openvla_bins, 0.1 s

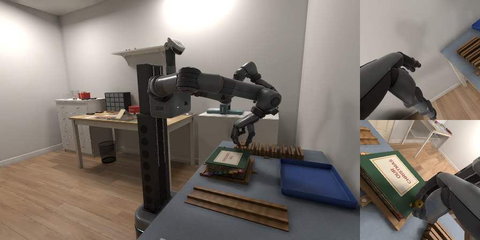R 278 103 820, 2 98 19, -99 -1 17, 17, tips 17 30 123, 25 63 124, 6 64 124, -14 43 56. L 507 -111 1096, 3 98 19, -89 -6 46, 96, tips 17 13 122, 29 -106 123, 6 -107 125, -18 -107 121. Base. Camera 348, -3 -98 -19

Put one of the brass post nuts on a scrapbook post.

127 129 127 128 128 128 6 128 128 128 128 128 128 128 128 128 128 128 128 128 128 128 128 128 128 255 128 128 128 128 128 128 128 128 128 128 128 128 128 128 128
